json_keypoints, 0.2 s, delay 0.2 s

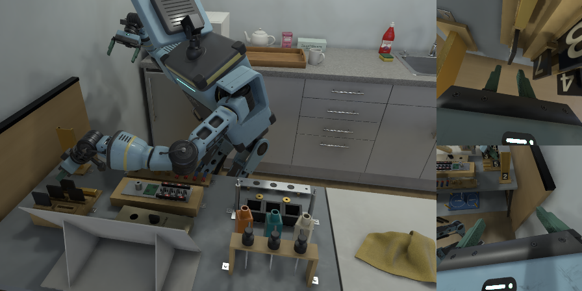R 317 -383 344, 62 45 -64, 73 -64 24, 110. L 723 71 99, 51 -47 -72, 68 73 1, 34. Base. Camera 744 1135 816, -46 -70 -55, -84 54 1
{"right": {"points": [242.9, -437.6, 421.4, 269.5, -341.4, 328.4, 364.0, -424.9, 359.8]}, "left": {"points": [662.0, 127.1, 185.1, 741.9, 90.3, 99.1, 705.0, 50.7, 98.8]}, "base": [0.0, 0.0, 0.000]}

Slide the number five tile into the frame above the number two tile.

{"right": {"points": [242.8, -437.7, 421.4, 269.4, -341.4, 328.4, 363.9, -425.0, 359.8]}, "left": {"points": [661.6, 125.5, 164.6, 740.7, 89.6, 77.6, 704.1, 49.7, 77.6]}, "base": [0.0, 0.1, 0.000]}
